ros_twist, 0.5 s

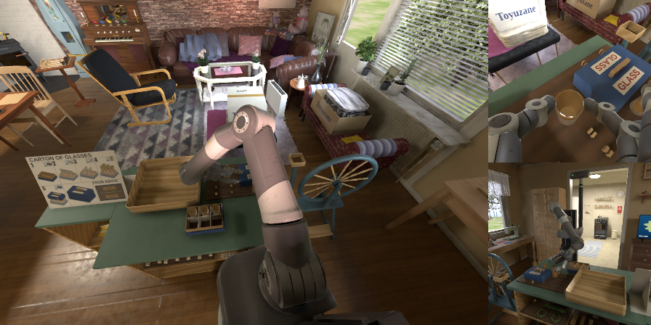R 674 49 127, 46 -61 -64, -79 -61 2, 39, tips 0 -32 176, 30 109 170, 0 30 178, -30 109 169. Base. Camera 32 133 915, 63 -20 -75, -29 -96 0

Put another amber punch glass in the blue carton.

twist: {linear: {x: -0.150, y: 0.066, z: 0.079}, angular: {x: 0.00, y: 0.00, z: 0.04}}
gripper: {position: 0.024}
thumb: {thumb_x: 0.000, thumb_y: 0.000, thumb_z: 0.000}
index: {index_x: 0.000, index_y: -0.008, index_z: 0.004}
middle: {middle_x: 0.000, middle_y: 0.000, middle_z: 0.000}
ring: {ring_x: 0.000, ring_y: -0.018, ring_z: 0.010}
cmd_vel: {linear: {x: 0.000, y: 0.000}, angular: {z: 0.000}}
